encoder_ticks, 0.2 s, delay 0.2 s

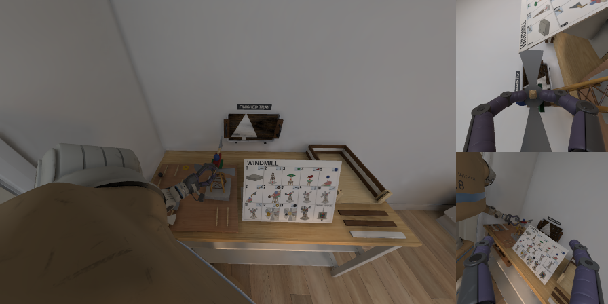R joints 42 56 -15 84 -84 52 104, 382 -260 456, 5 100 -7, 95 -3 30, 126, tips 0 -74 146, 0 74 147. L joints -35 3 37 110 -30 17 15, 330 431 232, 100 -1 -2, -2 0 -100, 19, tips 0 20 131, 0 -16 131. Torso joints 606. Base. Head 48 41. Camera 70 61 724, 50 56 -66, 74 -67 0
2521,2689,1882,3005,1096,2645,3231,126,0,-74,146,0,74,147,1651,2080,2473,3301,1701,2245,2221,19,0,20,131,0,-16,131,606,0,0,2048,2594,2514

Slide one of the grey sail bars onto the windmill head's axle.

2521,2688,1882,3006,1096,2645,3231,126,0,-74,146,0,74,147,1667,2094,2474,3289,1702,2236,2228,5,0,13,127,0,-5,125,606,0,0,2048,2593,2514
